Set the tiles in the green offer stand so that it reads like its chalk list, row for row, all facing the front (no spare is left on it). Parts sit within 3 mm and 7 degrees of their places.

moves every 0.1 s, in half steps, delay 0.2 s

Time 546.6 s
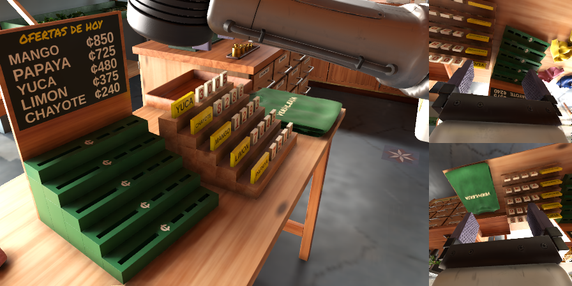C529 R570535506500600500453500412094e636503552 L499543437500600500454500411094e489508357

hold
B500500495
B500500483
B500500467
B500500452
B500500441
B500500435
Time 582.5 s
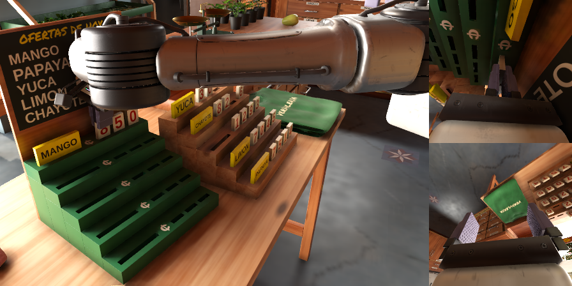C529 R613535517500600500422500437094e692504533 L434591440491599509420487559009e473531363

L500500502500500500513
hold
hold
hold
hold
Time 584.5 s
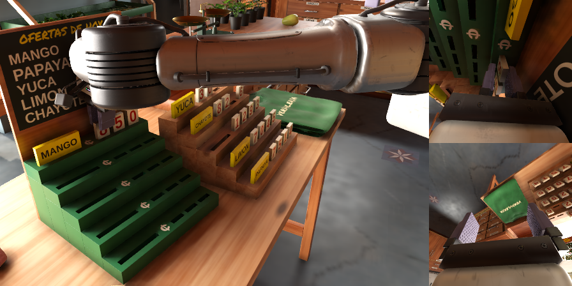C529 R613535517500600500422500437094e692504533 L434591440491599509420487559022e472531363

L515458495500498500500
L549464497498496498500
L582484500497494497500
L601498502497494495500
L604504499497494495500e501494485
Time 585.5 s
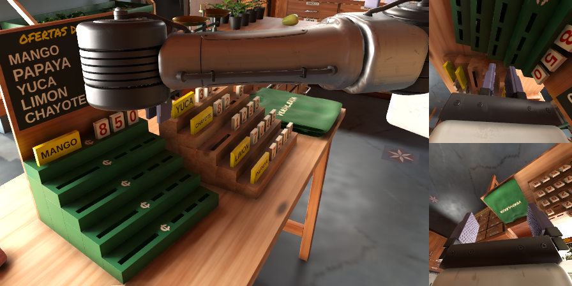C529 R613536517500600500422500437094e692504533 L473588440494600504416493553022e473529358

L600532514
L600532516499496496500
L598532517499496496500
L596534517497496497500e498520564
L595536520497496497500e500518572
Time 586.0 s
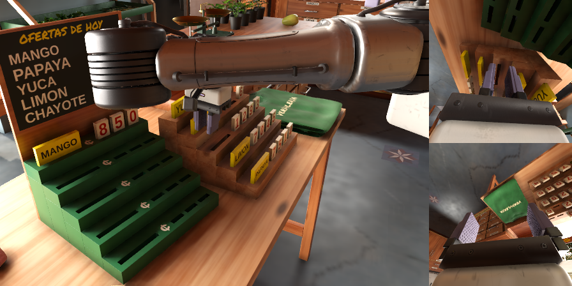C529 R613535517500600500422500437094e692504533 L500597445497600502413497549022e472534369

L593538520
L590538517500498498500
L577536513500498498500
L559530509500498498500
L534526507500498498500
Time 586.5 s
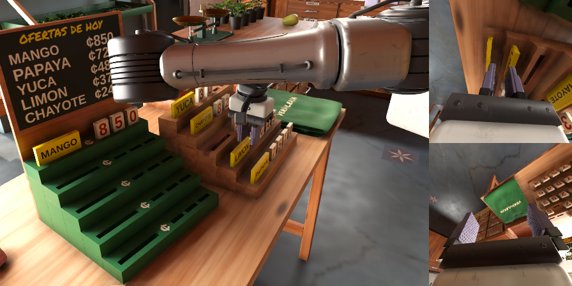C529 R613535517500600500422500437094e692504533 L524607449499600501412499547022e474542388

L515524503
L504514499
hold
hold
L498500500
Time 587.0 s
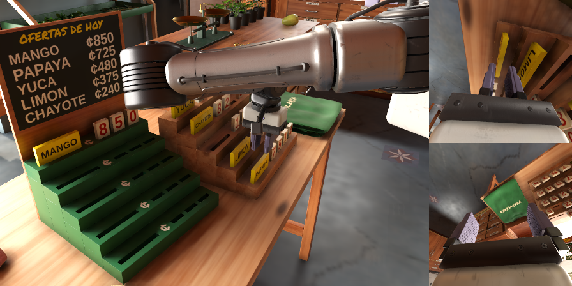C529 R613535517500600500422500437094e692504533 L529612450500600500411500546022e475546392

L498504500
L498526500
L500548500498500498500
L500554500
L500548502500500500478
L500532500
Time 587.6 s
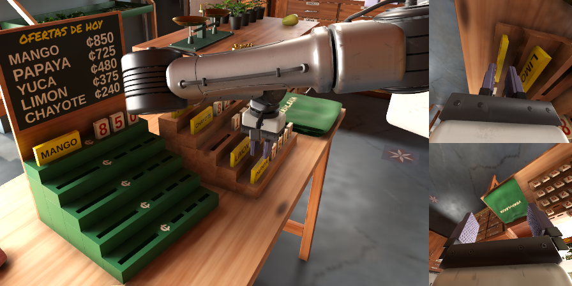C529 R613535517500600500422500437094e692504533 L529619450501600499411501546022e476551393

L500514500
L500504500
hold
L500500500
hold
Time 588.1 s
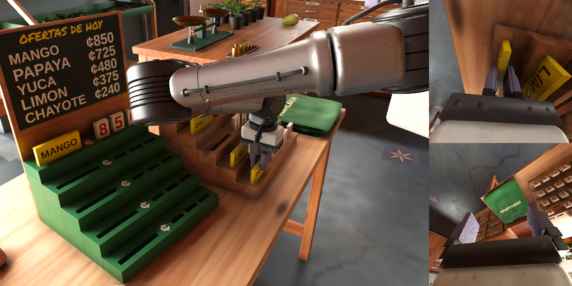C529 R613535517500600500422500437094e692504533 L529625450500600500411501546010e477553393

hold
hold
L500476500
L497448497500502500500e491464498
L480424486500504500500
L463414472500504500500
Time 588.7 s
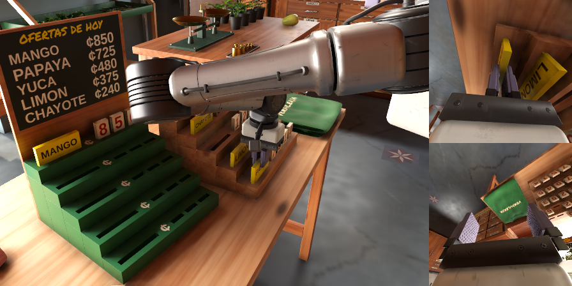C529 R613535517500600500422500437094e692504533 L529620450500600500412500547009e476550393

L443424456500506500500
L428438447500506500500
L418450445498506500500
L414458446498506500500
L407468451500506500500
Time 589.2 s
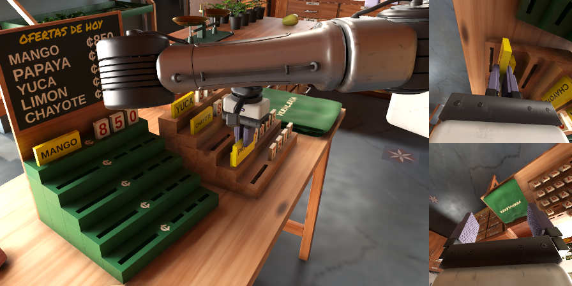C529 R613536517500600500422500437094e692504533 L513600438500600500414500551009e472536370

L402478455500506500500
L397486460500504502500
L395490464500504502500e515484441
L394492467500504500500
L394492467500504500500
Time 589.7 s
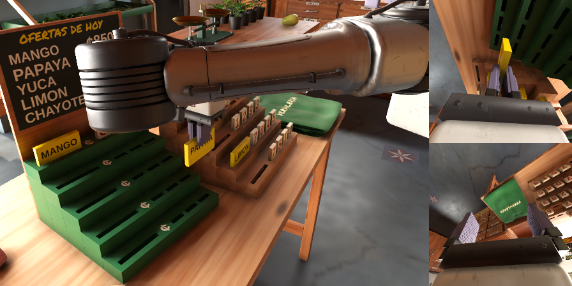C529 R613535517500600500422500437094e692504533 L486595426500600500417500555009e476531347

L394494467500504502500
L394494469498504502500
L395494471498504502500
L393494471
L393498473500502500500
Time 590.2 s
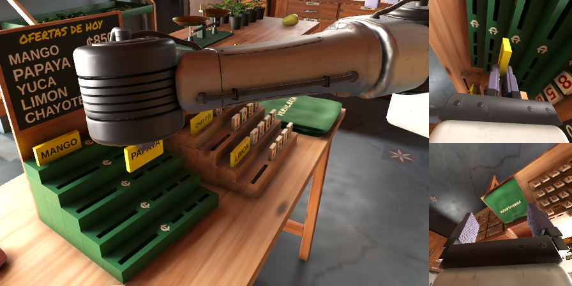C529 R613535517500600500422500437094e692504533 L456593417500600500419500559009e479530340

L394502477500502500500
L407504480500502502500e489496525
L427506484
L457516489
L483524498
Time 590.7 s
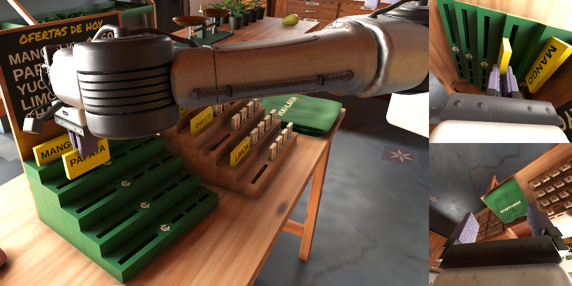C529 R613535517500600500422500437094e692504533 L430593410500600500420500560009e477530345

L498518500
hold
L500500500
hold
hold
L500504502
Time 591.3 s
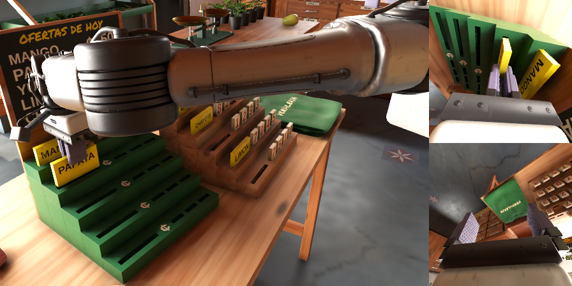C529 R613535517500600500422500437094e692504533 L428596409500600500420500560009e476531346

L500508502
L500512500
L500512500
L500512500
L500510500
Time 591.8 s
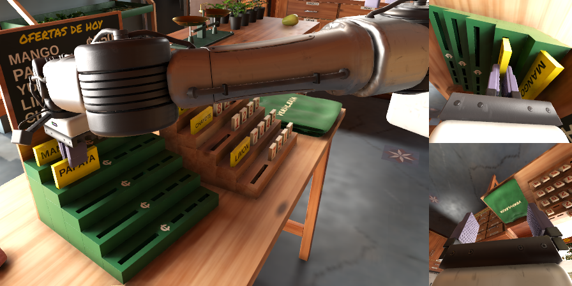C529 R613535517500600500422500437094e692504533 L428598410500600500420500560009e476532347

L500510500
L500510500
L500508500
hold
L500502500502502500500
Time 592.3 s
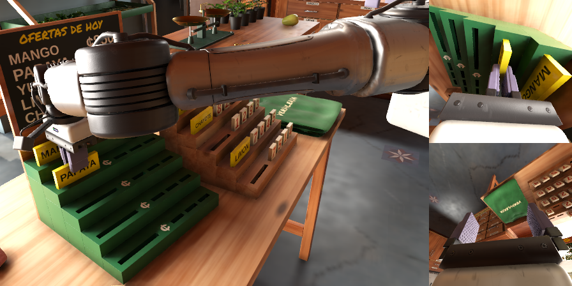C529 R613535517500600500422500437094e692504533 L428601410500600500420500560009e476533347

hold
hold
L500502500500500500513
hold
hold
hold
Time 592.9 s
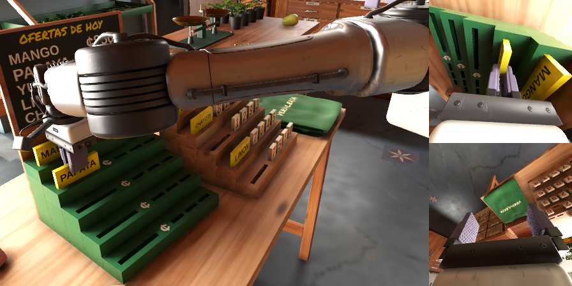C529 R613535517500600500422500437094e692504533 L428601410500600500420500560010e476533347

hold
hold
hold
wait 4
L502476502
L510454508500498500500
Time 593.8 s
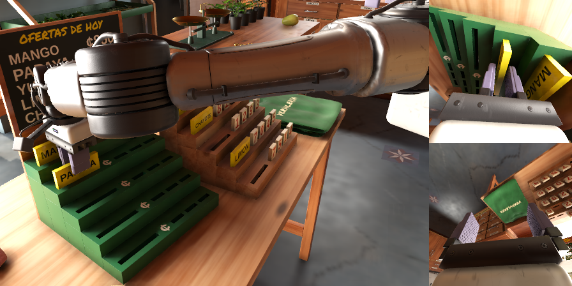C529 R613535517500600500422500437094e692504533 L428601410500600500420500560022e476533347

L538458530500496500500
L568472556500496500500
L585478569500496500500e493490516
L585480569500494500500e493488522
L584480565500494500500e492492528
